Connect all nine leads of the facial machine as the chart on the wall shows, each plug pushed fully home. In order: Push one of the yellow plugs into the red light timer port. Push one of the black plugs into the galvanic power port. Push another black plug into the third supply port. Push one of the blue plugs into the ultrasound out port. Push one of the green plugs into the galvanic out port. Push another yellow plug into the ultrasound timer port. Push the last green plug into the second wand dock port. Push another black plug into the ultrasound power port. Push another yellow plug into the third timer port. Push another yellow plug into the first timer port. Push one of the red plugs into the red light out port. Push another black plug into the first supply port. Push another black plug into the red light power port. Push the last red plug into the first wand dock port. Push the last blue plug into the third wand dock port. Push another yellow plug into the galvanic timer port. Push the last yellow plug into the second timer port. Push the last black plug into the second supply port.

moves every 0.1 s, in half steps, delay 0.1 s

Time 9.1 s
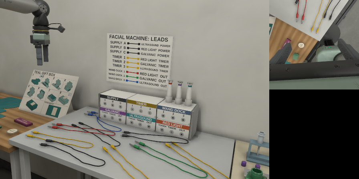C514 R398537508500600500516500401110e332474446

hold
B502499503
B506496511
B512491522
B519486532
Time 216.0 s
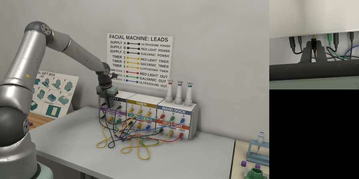C514 R470601554515594531589500455010e408505476

R509500519
R512500522
R512500522
R511502522
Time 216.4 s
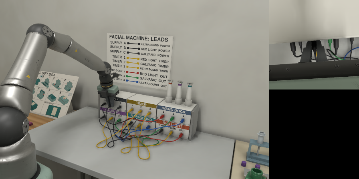C514 R471601555514595528589500455010e409507478

hold
R505502509e492498499
R500502500
R499502497
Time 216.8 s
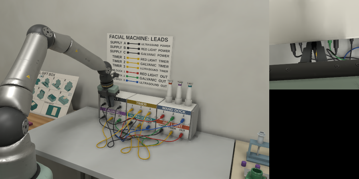C514 R471601556515594529589500455010e408506478

hold
hold
R503502503
R505502509
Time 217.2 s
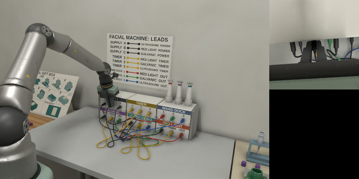C514 R471601556515594531589500455010e408506477

R507502514
R510502517
R511502522
R514502525
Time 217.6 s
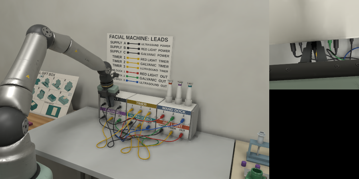C514 R471600556514595528589500455010e408508479

hold
R511504520
R504504506
R498504495
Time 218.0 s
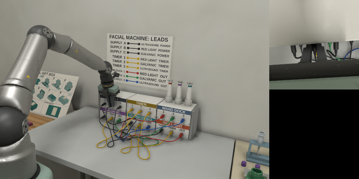C514 R472600557515594529589500455010e408507478

R497504492
hold
hold
R498502495497500501513
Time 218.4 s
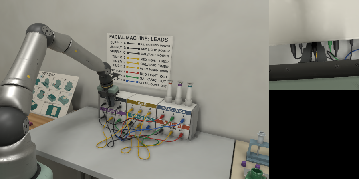C514 R472600556516593532589500455010e408506477

R499500497
hold
R500494500
R497478492
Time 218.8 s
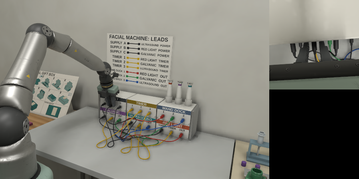C514 R472600556516594531589500455023e408506477

R493462486
R488444478
R484432465499500502529
R472434443e471448438
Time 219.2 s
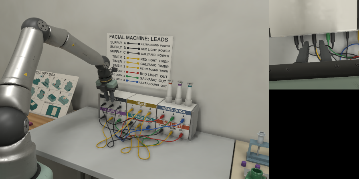C514 R469588551515594531589501455032e405499470

R462446424498500499540
R459462425498500499529
R467474432498500499538
R476484449
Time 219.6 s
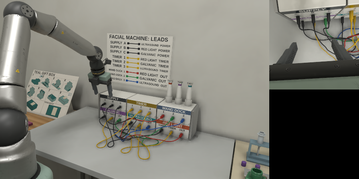C514 R461579535516594531589500455109e399487453

R481490462499500502500
R491496481
R498500495
hold
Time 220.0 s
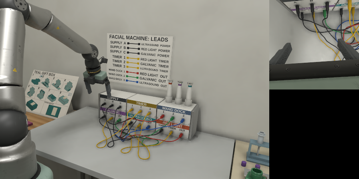C514 R458578530515594531589501455110e399484448

hold
hold
hold
hold
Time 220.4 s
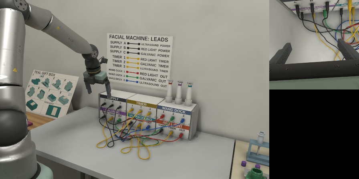C514 R459578530515594530589501455110e399484448

hold
hold
hold
hold
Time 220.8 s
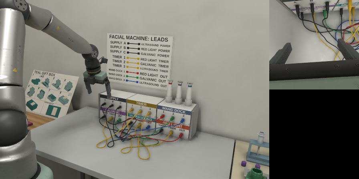C514 R459578530515594530589501455110e399484448

done
